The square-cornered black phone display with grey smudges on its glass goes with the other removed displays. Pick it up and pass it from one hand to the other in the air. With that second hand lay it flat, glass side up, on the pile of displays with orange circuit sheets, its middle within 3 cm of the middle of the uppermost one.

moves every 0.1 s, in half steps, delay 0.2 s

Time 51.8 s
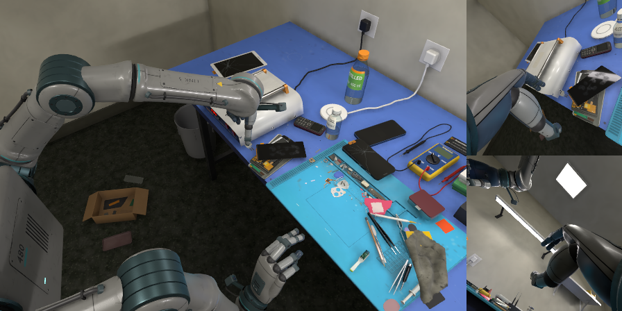C547 R522673340584498554491401509059t515511622i523585623m506585623r491532579l482532570e462620298 L498659423496600500504500400086t515503622i523402621m506402623r492468578l482468570e419586376

done
